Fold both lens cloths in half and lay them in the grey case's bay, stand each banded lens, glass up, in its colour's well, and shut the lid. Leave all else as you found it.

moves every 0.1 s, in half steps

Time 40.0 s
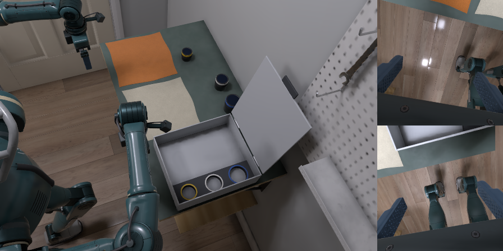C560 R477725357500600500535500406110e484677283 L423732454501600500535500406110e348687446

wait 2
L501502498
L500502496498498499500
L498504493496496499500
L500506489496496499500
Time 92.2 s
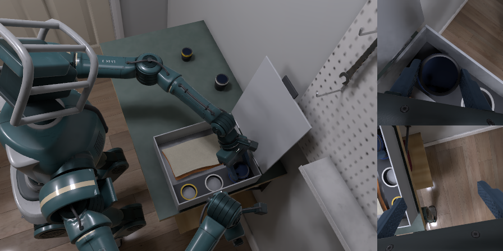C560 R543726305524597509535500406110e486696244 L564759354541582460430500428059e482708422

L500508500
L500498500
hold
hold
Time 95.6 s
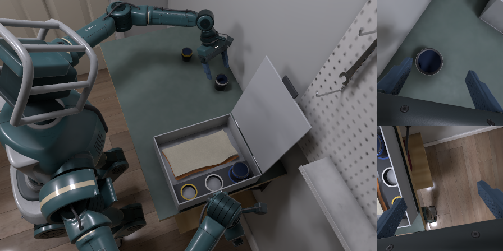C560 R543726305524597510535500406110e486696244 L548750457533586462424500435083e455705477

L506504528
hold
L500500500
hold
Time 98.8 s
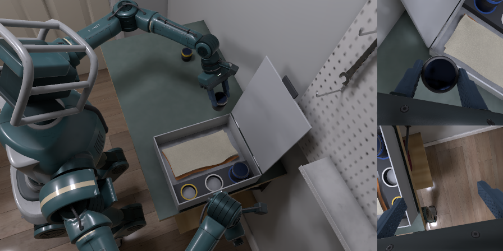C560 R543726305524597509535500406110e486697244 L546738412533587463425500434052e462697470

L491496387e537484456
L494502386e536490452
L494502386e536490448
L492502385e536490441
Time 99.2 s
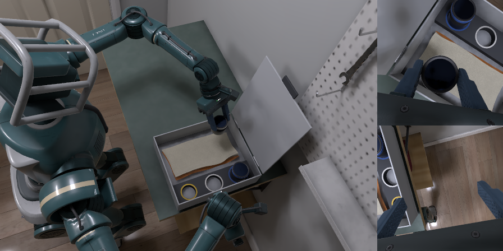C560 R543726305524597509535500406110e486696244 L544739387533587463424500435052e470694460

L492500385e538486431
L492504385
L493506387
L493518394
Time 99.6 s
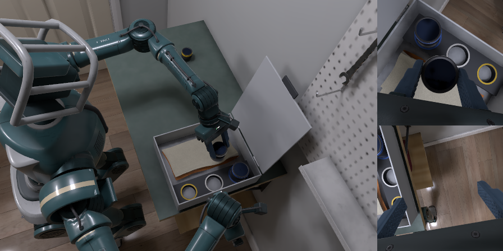C560 R543726305524597509535500406110e486696244 L542740362532587463424500435052e477692444

L495532399
L497542421e515514439
L498546445
L498546471
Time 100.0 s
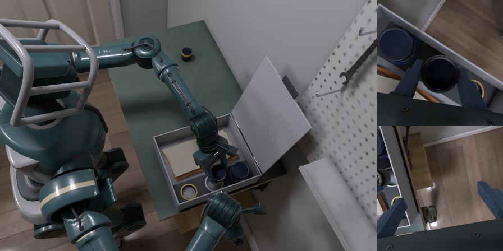C560 R543726305524597509535500406110e486697244 L542750347532587463424500435052e481696430

L499546487
L500530496
hold
hold
L499500502
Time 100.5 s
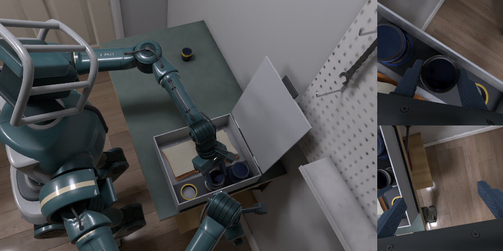C560 R543726305524597510535500406110e486697244 L541755346532587462424500435052e482699428

L499504502
L499508502
L499510502
L499510502
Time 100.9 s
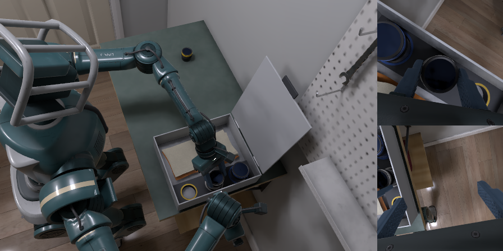C560 R543726305524597510535500406110e486697244 L541757346532587462424500435052e482700428

L499510502
L500510500
L500510500
L500510500
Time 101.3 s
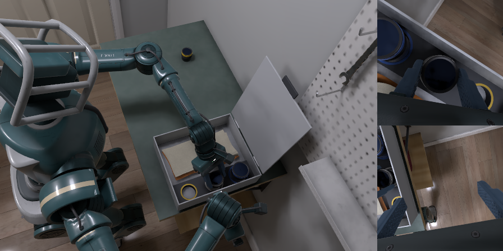C560 R543726305524597509535500406110e486697244 L541759346532587462424500435052e482702428

L500510500
L500510500
L500510500
L500510500
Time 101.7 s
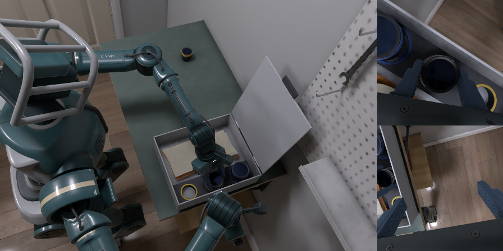C560 R543726305524597509535500406110e486697244 L541761346532587462424500435052e482703428

L500510500
L499510502
L500500500
hold
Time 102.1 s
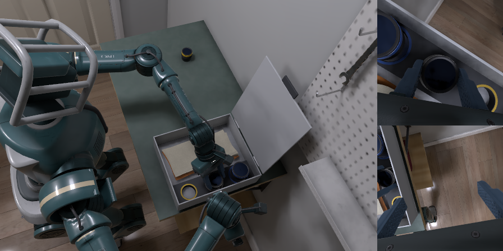C560 R543726305524597510535500406110e486697244 L541762346532587462424499435052e482704428

hold
hold
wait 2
L500500500500500500510
L500500500500500500508
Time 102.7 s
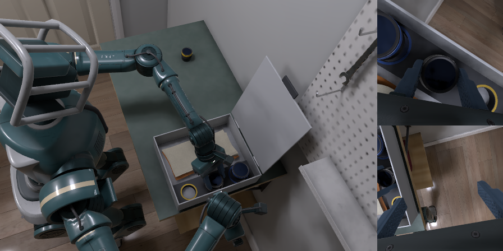C560 R543726305524597509535500406110e486697244 L541762346532587462424500435054e482703428

hold
hold
L499492502
L499470502
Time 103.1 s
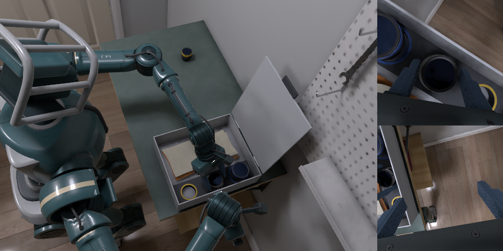C560 R543726305524597510535500406110e486697244 L541761346532587462424500435060e482703428

L499450513501502498500
L493448538502504501500
L489454571502504501503
L486458595502506501500e474476587
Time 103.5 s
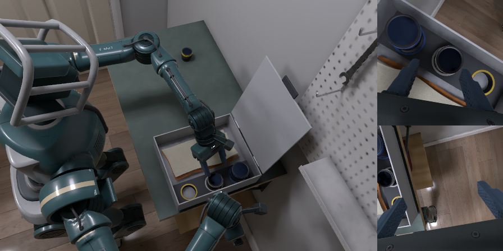C560 R543726305524597510535501406110e486697244 L540750357532587463423501437063e480698437

L483466607501508503500e465478594
L483476614501508503500
L481486617501508503500
L481498619501508503500
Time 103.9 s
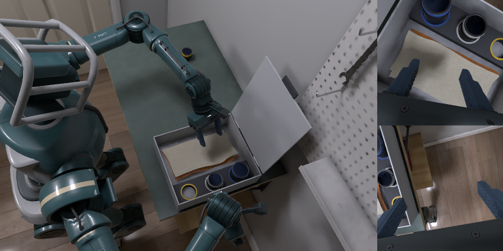C560 R543726305524597510535501406110e486697244 L536745381529588461419501441063e472696457

L479506617501510503503
L481510619502510501500e444508570
L481508619502508501500
L479506619503508503500
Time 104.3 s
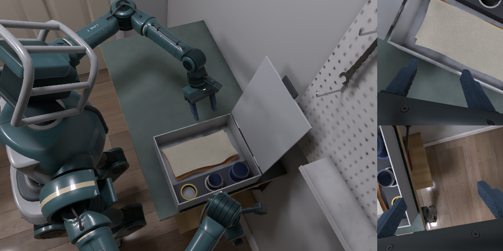C560 R543727305524597510535500406110e486697244 L533747404526588461416501446066e459698473

L479508619503508503503
L481508619502508501500e444508544
L481510617502508501500e446508539
L481508617501508503500e455508532
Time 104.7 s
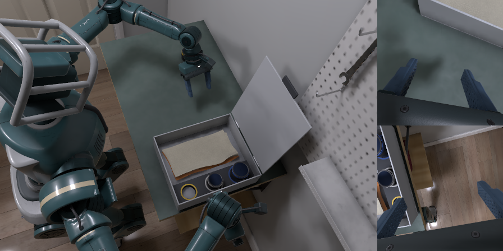C560 R543726305524597510535500406110e486696244 L528748433523589460412501452069e447701482

L479508617501506503503e457508526
L478506614502506501500e461504523
L478506610504508501500
L479506608504508501500
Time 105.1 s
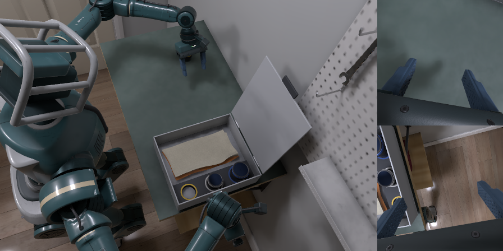C560 R543726305524597510535500406110e486697244 L523750458520590461410501457072e439702487

L478508610502508501500
L479508608502506501500
L479508608502506501503e497500503
L481506608502508501500e510494497
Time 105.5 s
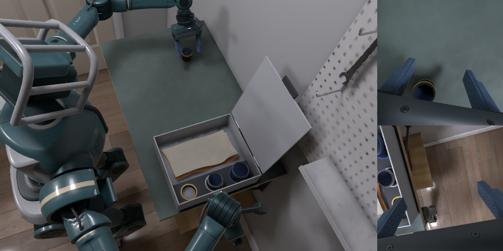C560 R543726305524597510535500406110e486697244 L519751481517590460408501462075e436704489

L481504602502508501500
L485504582
L489504556502504501500
L495502528
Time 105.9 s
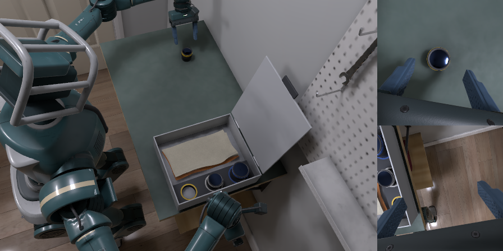C560 R543726305524597509535500406110e486696244 L516752497515590460406501465075e439703487

L500500506502500501500
hold
L500500500
L501508498
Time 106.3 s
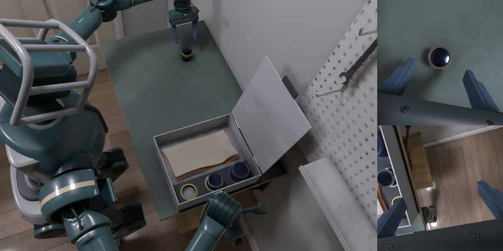C560 R543726305524597509535500406110e486696244 L516752497515591461406501465075e440703487

L504524491
L507538483
L508546480
L506548479
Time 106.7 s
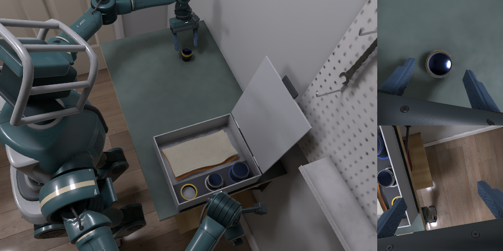C560 R543726305524597509535500406110e486696244 L517761493515591461406500465075e440707487

L506544481
L506534485
L504518491
hold
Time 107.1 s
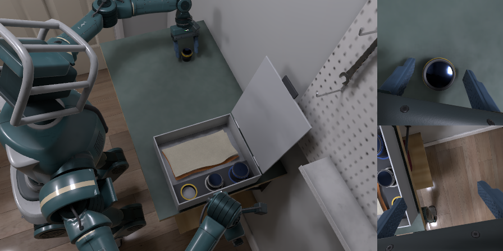C560 R543726305524597509535500406110e486696244 L518766490515591461406500465075e440710486

hold
L499500502502500501460
L499500502502500501460
L500500500500500500460
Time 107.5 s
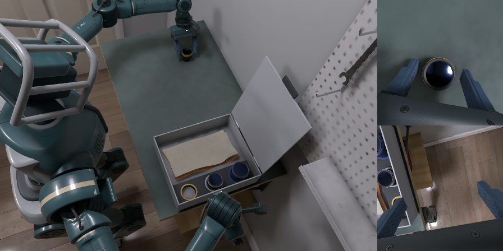C560 R543726305524597510535500406110e486696244 L518766491515591461406500465061e440710486

L500500500500500500468
hold
hold
L500498500
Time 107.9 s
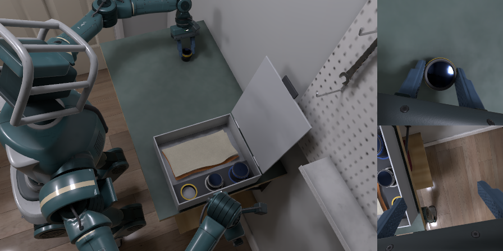C560 R543726305524597509535500406110e486696244 L518766491515591461406500465045e440710486

L501486492e497484503
L501466481e495480507
L501452453e483478510
L503448422
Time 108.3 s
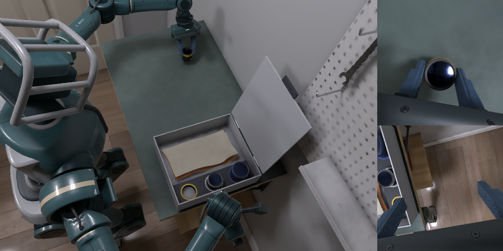C560 R543726305524597509535500406110e486696244 L518759483515591462406501465045e438706488

L503448400
L505448396497500501500
L503454394
Re500500500 L505458390e510480496
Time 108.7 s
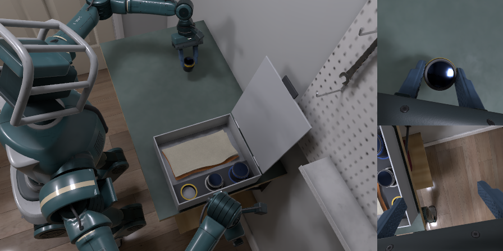C560 R543726305524597509535500406110e486697244 L519749461515591461406500465045e436703489

L502468387500500500500e518480492
L502476387e522482489
L502484387
L501488384
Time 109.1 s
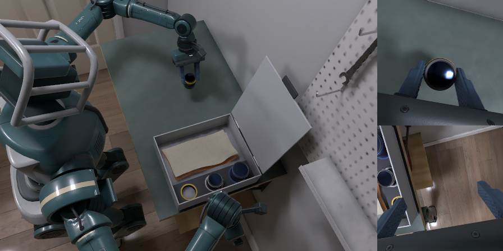C560 R543726305524597509535500406110e486697244 L519744436514591461406500465045e441699486

L502490382
L503490383
L502492382e553486463
L502492382e556484458
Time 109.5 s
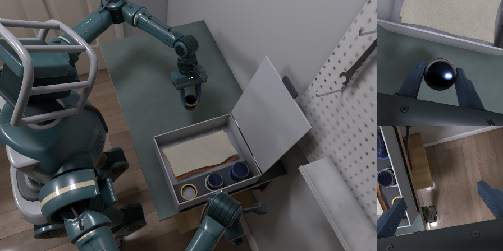C560 R543726305524597509535500406110e486697244 L519743410514591461406500465045e451697480

L502492382e555486453
L501492384e556486447
L502492382e557484439
L502492382e559486429
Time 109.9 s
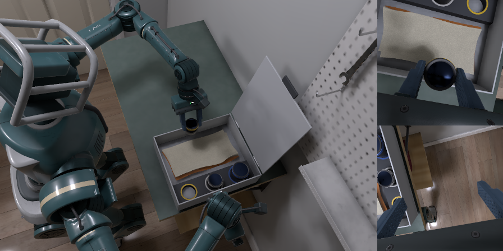C560 R543726305524597509535500406110e486697244 L519741385514591461406499465045e464694467

L501498384e554488424
L502504387e548490422
L501514389
L500520392
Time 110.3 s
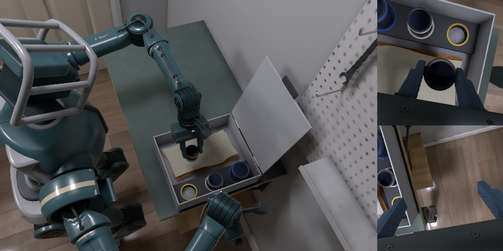C560 R543726305524597509535500406110e486697244 L519743360514591461406499465045e475692450

L499530399
L499536400
L498540418e520514428
L500542440
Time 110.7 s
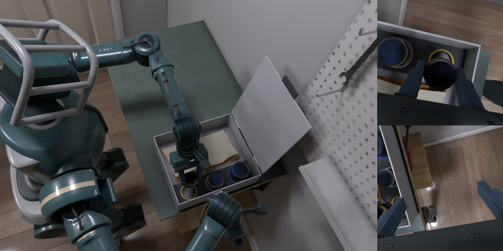C560 R543727305524597509535500406110e486697244 L519751341514591461406499465045e481696432

L501542466
L500542485
L500530496
hold
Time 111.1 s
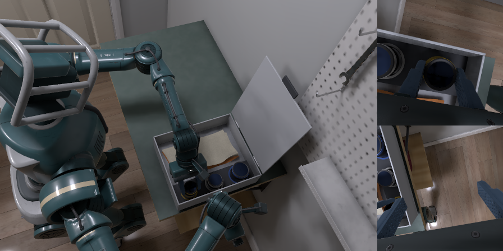C560 R543726305524597509535500406110e486697244 L519758337514591461406499465045e482700428

hold
hold
L499502502
L499506502
L499510504
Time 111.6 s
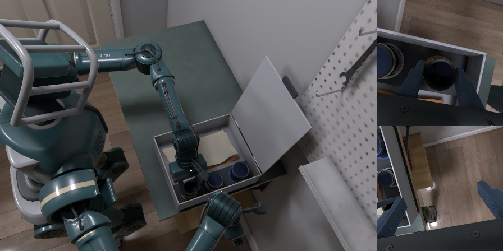C560 R543726305524597509535500406110e486697244 L519759338514591461406499465045e482700428

L499510504
L499510502
L500510500
L500512500
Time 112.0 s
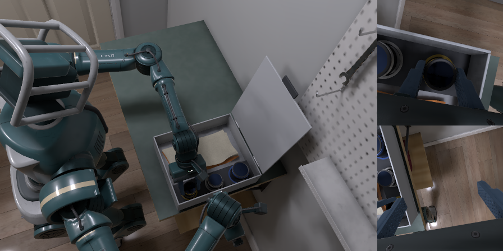C560 R543726305524597509535500406110e486697244 L519762338514591461406499465045e482702428

L500512500
L500510500
L500510500
L500510500
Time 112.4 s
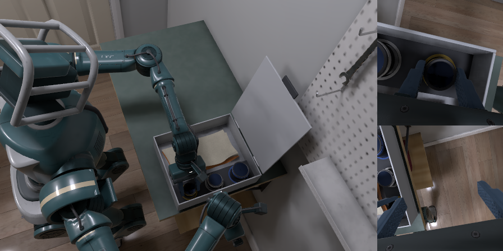C560 R543726305524597509535500406110e486697244 L519764338514591461406499465045e482703428

L500512500
L500512500
L500500500
hold
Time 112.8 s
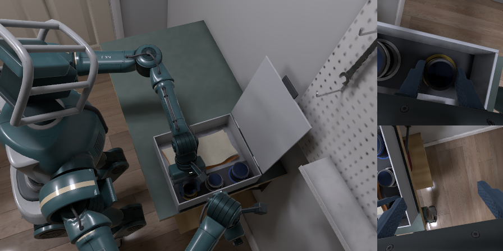C560 R543726305524597510535500406110e486697244 L519765338514591461406499465045e482704428

hold
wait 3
L498500499500500500510
L497500501500500500508
hold
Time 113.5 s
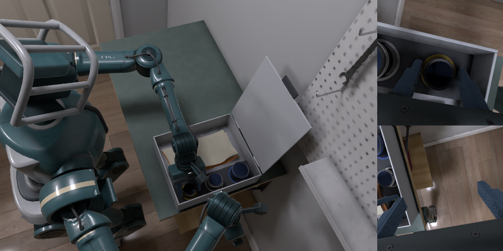C560 R543726305524597509535500406110e486697244 L518765338514591461406499465055e482704428

L502482501
L502458501501500498504
L511436515504500495500
L523424535509502488508
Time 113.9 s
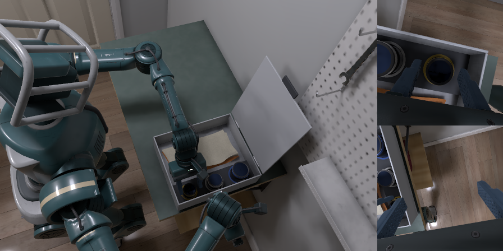C560 R543726305524597510535500406110e486697244 L520757339516591462406501465057e482700429

L535416553514504482500e490438526
L543410565517506479506e486434529
L545406570518506477500e482434529
L548406573519506475506
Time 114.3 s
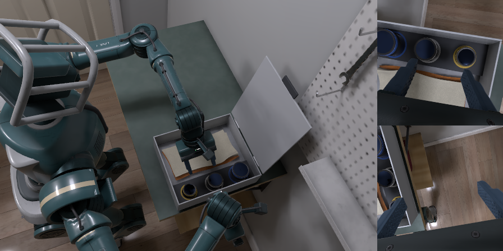C560 R543726305524597510535500406110e486697244 L528738352529591471407520469068e479686435

L548408573519506475500
L551406576519506475506
L550410576518506477500
L551408576519506475506e473454524
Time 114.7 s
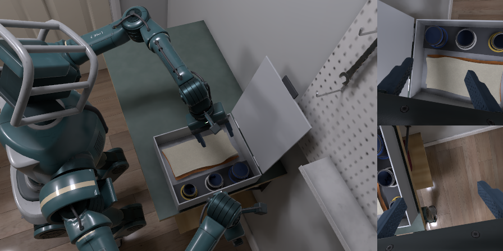C560 R543726305524597510535500406110e486697244 L539718368544588481411540478080e474676441

L551410576519504475500e475458520
L551410576519504475505e476464518
L551410576518506477500e478470517
L551414576518506477506e480474513
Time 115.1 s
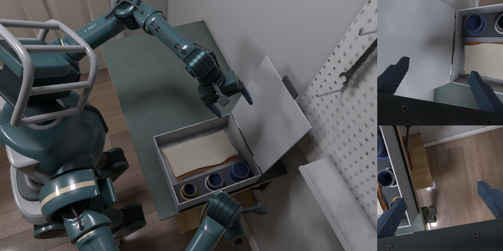C560 R543726305524597510535500406110e486697244 L550698385559580491419558488092e469668445

L552414575519506475500
L549418571516504476500
L545430561514504480500
L537446549511504483500
